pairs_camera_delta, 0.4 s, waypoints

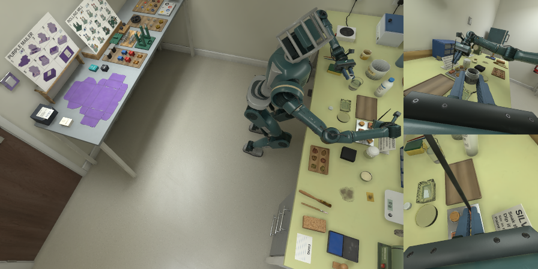R 1048 -70 1416, 29 -25 93, 94 25 -22, 5. L 923 -356 1475, 12 90 -42, -99 14 2, 24. Base. Camera 2184, -8 -47 -88

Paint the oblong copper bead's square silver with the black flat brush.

R: position x=-13 y=-3 z=+4 rotation rx=+0.0 ry=+0.2 rz=+0.2 grip=-4 | L: position x=+0 y=+1 z=+0 grip=-24 | base forward=+0 left=+0 turn_left=+0.0
